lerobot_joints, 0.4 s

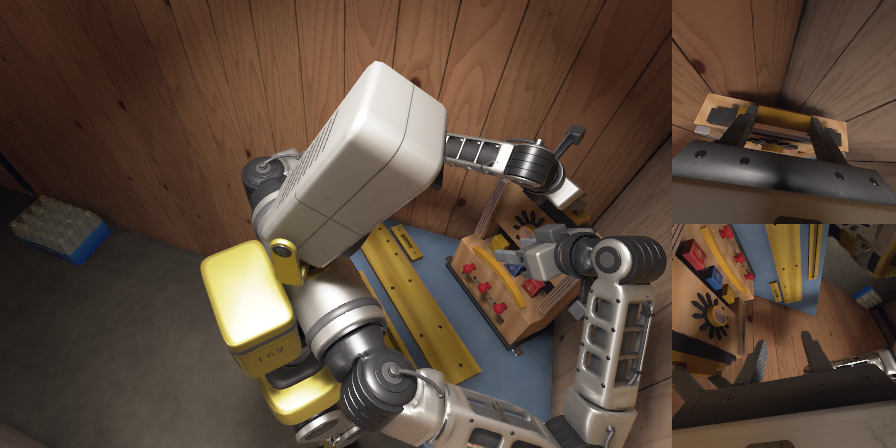R joints 69 43 -31 110 107 -100 -20, 394 -125 434, 3 64 -77, -100 5 -1, 48. L joints 91 -2 -66 77 38 -95 -117, 579 -66 439, 76 -3 -65, -4 -100 0, 71. Torso joints 473. Base. Camera -68 -329 1018, 27 55 -79, 89 -45 -1
{"right_j1.pos": 69.1, "right_j2.pos": 42.7, "right_j3.pos": -30.7, "right_j4.pos": 109.7, "right_j5.pos": 106.9, "right_j6.pos": -99.9, "right_j7.pos": -20.1, "right_grip.pos": 43, "left_j1.pos": 90.8, "left_j2.pos": -1.7, "left_j3.pos": -65.8, "left_j4.pos": 76.6, "left_j5.pos": 37.9, "left_j6.pos": -94.7, "left_j7.pos": -117.4, "left_grip.pos": 64, "t1.pos": 473.0, "forward.pos": 0.0, "left.pos": 0.0, "turn_left.pos": 0.0}

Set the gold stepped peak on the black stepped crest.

{"right_j1.pos": 69.2, "right_j2.pos": 42.5, "right_j3.pos": -30.8, "right_j4.pos": 109.1, "right_j5.pos": 106.8, "right_j6.pos": -100.1, "right_j7.pos": -20.4, "right_grip.pos": 43, "left_j1.pos": 89.4, "left_j2.pos": -1.6, "left_j3.pos": -66.5, "left_j4.pos": 76.4, "left_j5.pos": 38.0, "left_j6.pos": -93.9, "left_j7.pos": -117.0, "left_grip.pos": 55, "t1.pos": 472.1, "forward.pos": 0.2, "left.pos": 0.0, "turn_left.pos": 0.0}
